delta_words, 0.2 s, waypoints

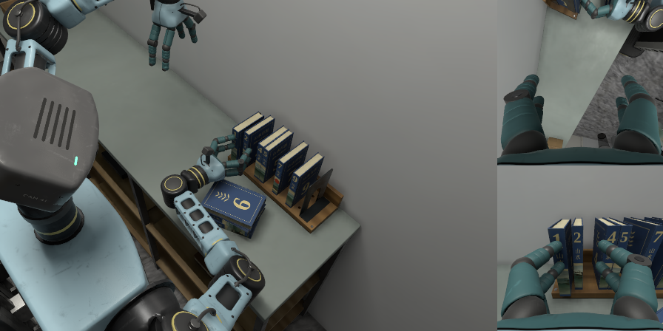R 28 819 708, 72 0 69, 69 0 -72, 50, tips 18 -33 131, 19 33 131, -19 32 131, -19 -33 131. L -146 579 820, 0 100 0, -44 0 -90, 112, tips 19 66 131, 19 -66 131, -19 -66 131, -19 66 131. Base. Camera 1748, 5 78 62, 100 -7 0

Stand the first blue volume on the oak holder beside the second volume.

R right 12 away 11 tipaway 0 open 1t501500500i500500500m500500500r500500500 L right 42 near 63 tipaway 0 close 1t500500500i500500500m500500500r500500500 B500500500
